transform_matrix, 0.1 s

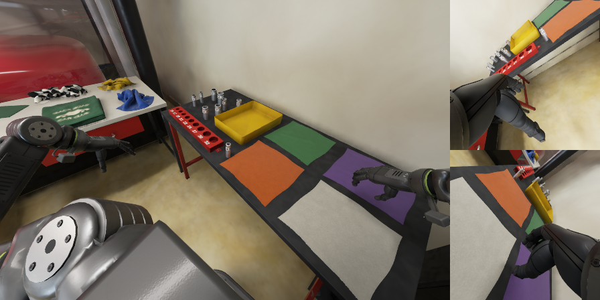R 566 -153 114, 23 -7 -97, 35 94 1, 46, tips 13 12 104, 18 70 105, 3 71 105, -10 72 102, -23 73 92. L 183 548 130, 0 0 -100, -100 0 0, 81, tips 13 10 103, 18 -89 104, 3 -89 105, -11 -90 102, -24 -88 86. Base. Head 36 44. Camera 118 49 512, 58 43 -69, 59 -81 0
right matrix: -0.910 0.346 0.229 0.566 0.338 0.938 -0.074 -0.153 -0.241 0.010 -0.971 0.114; gripper: 0.046; thumb: 0.013 0.012 0.104; index: 0.018 0.070 0.105; middle: 0.003 0.071 0.105; ring: -0.010 0.072 0.102; little: -0.023 0.073 0.092
left matrix: -0.001 -1.000 -0.002 0.183 -1.000 0.001 -0.002 0.548 0.002 0.002 -1.000 0.130; gripper: 0.081; thumb: 0.013 0.010 0.103; index: 0.018 -0.089 0.104; middle: 0.003 -0.089 0.105; ring: -0.011 -0.090 0.102; little: -0.024 -0.088 0.086
base: 0.000 0.000 0.000
head: 0.631 0.762

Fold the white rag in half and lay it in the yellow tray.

right matrix: -0.934 0.262 0.244 0.566 0.254 0.965 -0.068 -0.171 -0.253 -0.001 -0.967 0.104; gripper: 0.050; thumb: 0.013 0.008 0.104; index: 0.018 0.071 0.106; ring: -0.010 0.071 0.102; little: -0.023 0.073 0.091
left matrix: 0.000 -1.000 -0.001 0.183 -1.000 0.000 -0.001 0.547 0.001 0.001 -1.000 0.130
